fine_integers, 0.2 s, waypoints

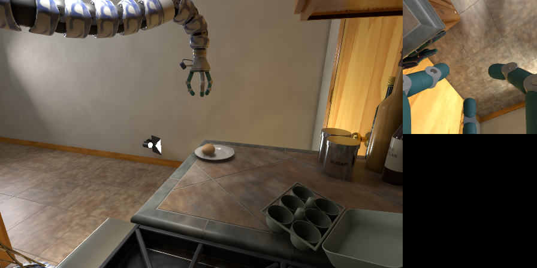R 934 -130 183, 0 -4 -100, 30 95 -4, 55, tips 0 -37 146, 30 17 146, -30 17 146. Camera 481 -1030 318, 43 85 -31, 89 -45 -1
93422,-13046,18331,4733,31029,-637,5497,0,-3716,14641,3014,1730,14641,-3008,1701,14641

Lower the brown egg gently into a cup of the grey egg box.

92971,-16440,17517,7976,30391,-1322,4773,0,-3216,14541,2414,1330,14441,-2307,1401,14441
